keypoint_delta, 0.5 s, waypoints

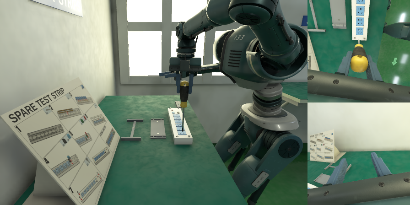R 60 198 1181, -90 6 -44, -44 2 90, 58. L 114 179 733, 0 100 -1, 98 0 -20, 32. Base. Camera 402, 0 30 96, 100 0 0

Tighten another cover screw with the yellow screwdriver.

R500500500 L510500501463499527540499475 B500500500
